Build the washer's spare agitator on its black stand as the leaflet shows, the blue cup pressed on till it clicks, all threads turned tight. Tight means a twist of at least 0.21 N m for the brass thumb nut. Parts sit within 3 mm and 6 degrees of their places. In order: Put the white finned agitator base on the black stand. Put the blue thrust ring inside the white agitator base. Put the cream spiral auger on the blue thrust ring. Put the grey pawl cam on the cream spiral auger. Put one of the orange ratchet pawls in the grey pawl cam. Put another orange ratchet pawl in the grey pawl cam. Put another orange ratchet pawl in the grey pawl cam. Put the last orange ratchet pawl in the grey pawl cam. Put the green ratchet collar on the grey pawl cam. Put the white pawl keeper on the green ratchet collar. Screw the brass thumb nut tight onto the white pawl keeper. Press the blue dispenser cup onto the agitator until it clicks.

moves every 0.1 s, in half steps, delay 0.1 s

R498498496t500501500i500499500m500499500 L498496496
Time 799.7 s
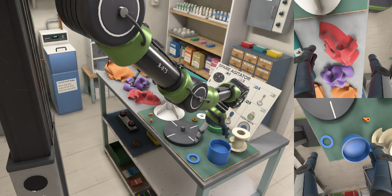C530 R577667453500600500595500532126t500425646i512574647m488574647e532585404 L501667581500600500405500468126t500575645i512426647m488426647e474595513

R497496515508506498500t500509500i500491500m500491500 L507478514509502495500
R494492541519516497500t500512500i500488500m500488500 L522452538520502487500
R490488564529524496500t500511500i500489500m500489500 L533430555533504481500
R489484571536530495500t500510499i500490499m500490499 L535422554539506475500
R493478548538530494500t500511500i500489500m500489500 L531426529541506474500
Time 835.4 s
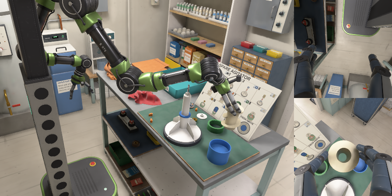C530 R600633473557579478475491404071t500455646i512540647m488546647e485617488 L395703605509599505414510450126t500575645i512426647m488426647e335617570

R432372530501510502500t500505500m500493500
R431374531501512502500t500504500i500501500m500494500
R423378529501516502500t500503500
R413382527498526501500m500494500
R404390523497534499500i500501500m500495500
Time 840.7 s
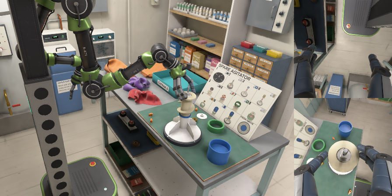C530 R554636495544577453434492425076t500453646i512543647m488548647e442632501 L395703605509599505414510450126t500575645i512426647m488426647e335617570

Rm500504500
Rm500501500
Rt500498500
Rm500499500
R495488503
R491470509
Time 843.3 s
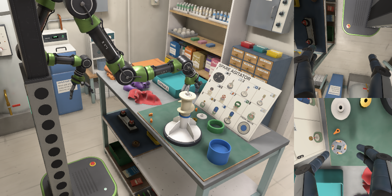C530 R573679561501600497418500443069t500457646i512542647m488542647e478620519 L395703605509599505414510450126t500575645i512426647m488426647e334617570

R503512510
hold
hold
hold
hold
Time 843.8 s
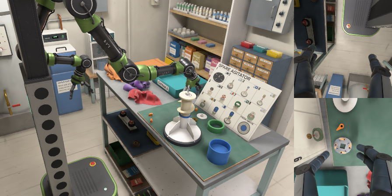C530 R573682564500600500417500444069t500457646i512542647m488542647e480619520 L395703605509599505414510450126t500575645i512426647m488426647e334617570

hold
R499498498
R499500498
hold
hold
R499498498
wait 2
R500520500502506499500
R500542500502512499500
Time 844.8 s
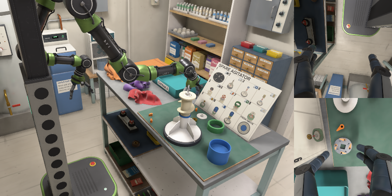C530 R574682563500600500417500444069t500457646i512542647m488542647e480619520 L395703605509599505414510450126t500575645i512426647m488426647e334617570

R500558500500512500500
R500554500500508500500
R498538501
hold
R497506499
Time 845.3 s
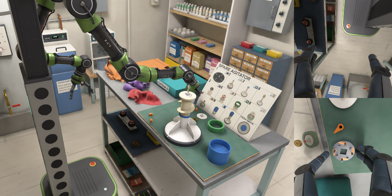C530 R574691564500600500414500449069t500457646i512542647m488542647e481618521 L395703605509599505414510450126t500575645i512426647m488426647e334617570

Rt500504500i500496500m500496500
Rt500512500i500488500m500488500
hold
Rt500511500i500488500m500488500
Rt500501500i500499500m500500499
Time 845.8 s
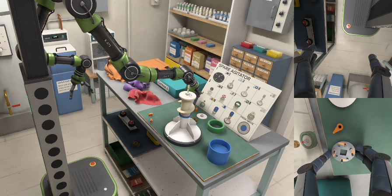C530 R574692564500600500414500449055t500465646i512536647m488536647e481618521 L395703605509599505414510450126t500575645i512426647m488426647e335617570

Rt500504499i500497499m500498499
hold
Rt500506499i500495500m500496500
Rt500505499i500495500
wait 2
R495474489
R493444479
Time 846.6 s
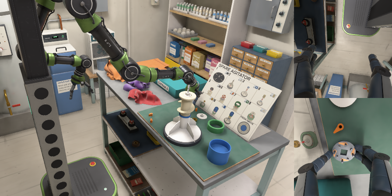C530 R574692564500600500414500449054t500465645i512536647m488536647e481618521 L395703605509599505414510450126t500575645i512426647m488426647e335617570

R489414456500498500500
R483398437501496502500
R478392422501494502500
R478390413499492503500
R477392411499492503500
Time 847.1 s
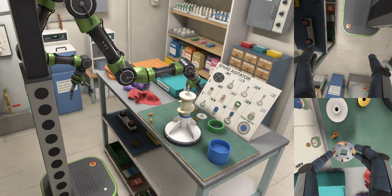C530 R572677555500600500415500447054t500465645i512536647m488536647e476622516 L395703605509599505414510450126t500575645i512426647m488426647e334617570

R477392408499492503500
R477392408
R476392409499494503500
R476392409498492501500
R474392410498492501500
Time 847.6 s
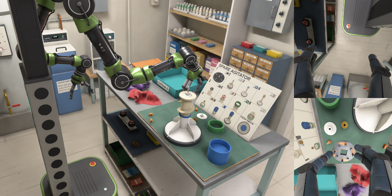C530 R567653535499600500418500443054t500465645i512536647m488536647e473624508 L395703605509599505414510450126t500575645i512426647m488426647e335617570

R470392412500492500500
R467390414500490500500
R461390415501488502500
R456392415500486500500
R456398410498486501500
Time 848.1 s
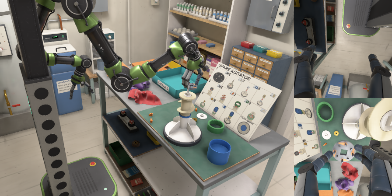C530 R562634520500600501421500438054t500465645i512536647m488536647e475624503 L395703605509599505414510450126t500575645i512426647m488426647e335617570

R459408402498486501500
R465430397500488500500
R472458397500488500500
R479500421
R488538450
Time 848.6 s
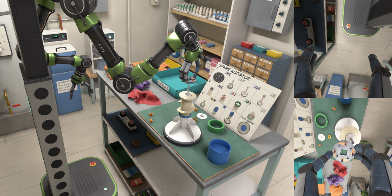C530 R555617498501600501428501431054t500465645i512536647m488536647e480621494 L395703605509599505414510450126t500575645i512426647m488426647e335617570

R493562477
R495564491
R496548497
hold
hold
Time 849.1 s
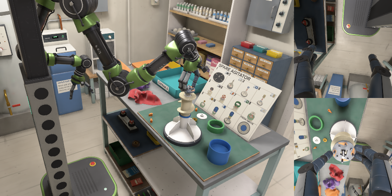C530 R554628494500600500429500430054t500465645i512536647m488536647e473624494 L395703605509599505414510450126t500575645i512426647m488426647e335617570

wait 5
R496496502
hold
hold
R496498502
hold
hold
R496500502500498500500
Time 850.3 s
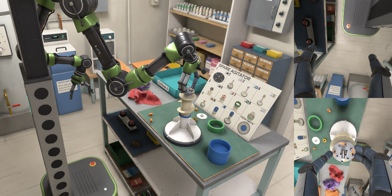C530 R554628494500600500429500430054t500465645i512536647m488536647e473624494 L395703605509599505414510450126t500575645i512426647m488426647e335617570

R497500504
R497504504
R499508503500498500500
R498512501
R498514501
R496516502
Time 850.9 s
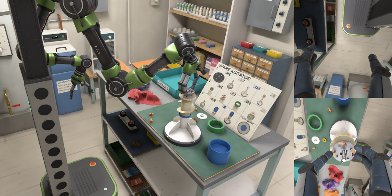C530 R554630495500600500430500429054t500465645i512536647m488536647e473625494 L395703605509599505414510450126t500575645i512426647m488426647e335617570

R496518502
R496514502
hold
hold
hold
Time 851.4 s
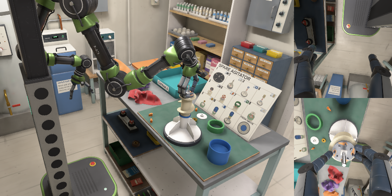C530 R554633495500600500430500429055t500465645i512536647m488537647e471625494 L395703605509599505414510450126t500575645i512426647m488426647e335617570

Rt500503499i500496499m500497499
Rt500501500i500499500m500499500
Rt500499500i500501500m500501500
Rt500498500i500503500m500503500
Rt500497500i500504500m500504500
Rt500496500i500505500m500505500
Rt500495500i500503500m500503500
R497498499m500501500
R497496499
R497480499
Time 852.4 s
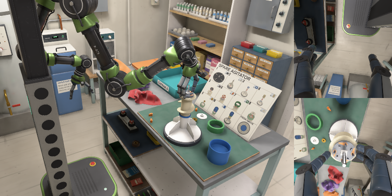C530 R554633495500600500430500429065t500459645i512541647m488541647e471625494 L395703605509599505414510450126t500575645i512426647m488426647e335617570

R497462499
R498450501
R497452499
R498466501
hold
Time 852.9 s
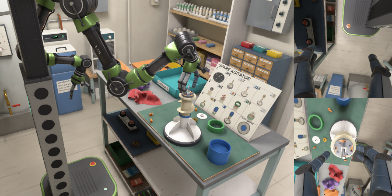C530 R554627495500600500430500429066t500458645i512541647m488541647e474624494 L395703605509599505414510450126t500575645i512426647m488426647e335617570

hold
hold
hold
R501466511500494496500t500504500i500496500m500496500
R507438528499488494500t500512500i500488500m500488500
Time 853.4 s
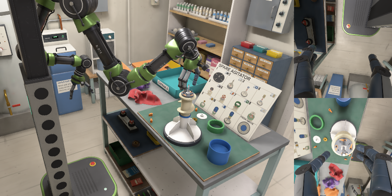C530 R554625495500600500430500429066t500458645i512541647m488541647e476623494 L395703605509599505414510450126t500575645i512426647m488426647e335617570

R519422560497472486500t500512500m500488500
R527430587496460479500t500512500i500488500m500488500
R522460608496450475500t500512500i500488500m500488500
R513494617496444475500t500505500i500495500m500495500
R499530620497442477500t500508497i500493498m500493498
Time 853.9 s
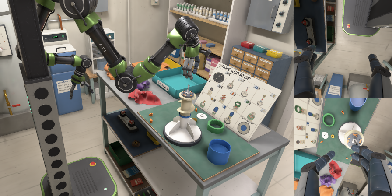C530 R558613506510600499445505417037t500473646i512527647m488527647e482620497 L395703605509599505414510450126t500575645i512426647m488426647e335617570

R487554619496440479500t500503500i500496500m500497500
R482568617494440485500t500507499i500494499m500494499
R483576616492440488500t500516494i500487496m500487496
R499586611492442493500t500501501i500498500m500498500
R514594601490444498500t500505499i500495499m500495499
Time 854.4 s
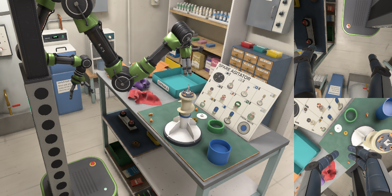C530 R557625533523597502488505401011t500487642i512515644m488515644e474624506 L395703605509599505414510450126t500575645i512426647m488426647e335617570

R530600593488446504500t500492504i500504503m500504503
R539604585488448508500
R543606584486450512500
R545606583485450514500i500502500
R547604584484450517500m500501500
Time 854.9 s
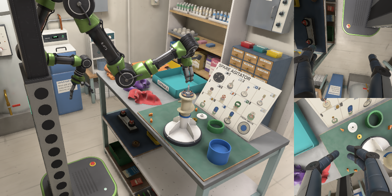C530 R563643550519598502522498402019t500481645i512517647m488518647e479621512 L395703605509599505414510450126t500575645i512426647m488426647e335617570

R546600580485452519500
R540586569487458518500
R528568555490466516500
R515542533
R506520515498490505500
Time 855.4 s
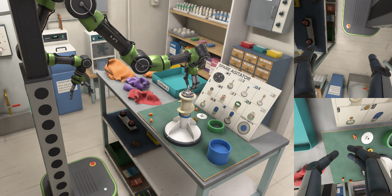C530 R572663565506600495552493415021t500481646i512519646m488518647e496607523 L395703605509599505414510450126t500575645i512426647m488426647e334617570

hold
hold
R497498499
hold
B500495500
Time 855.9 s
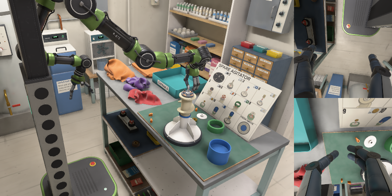C530 R572666567504600495556494417021t500481646i512519646m488518647e499603525 L395703605509599505414510450126t500575645i512426647m488426647e334617570

B499484500
B499470500
B498461500
B498462500
B499473500
